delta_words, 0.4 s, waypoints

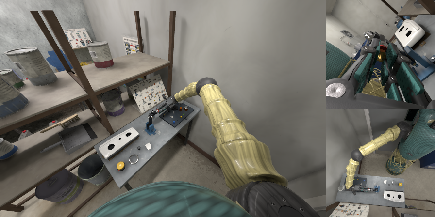R -33 642 697, -69 0 -72, -26 94 24, 14. Base. Head -19 42. Camera 801, 0 67 74, 100 0 0

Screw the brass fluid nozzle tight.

R right 1 down 1 away 1 tipnear 34 tipright 36 close 14 B500500500
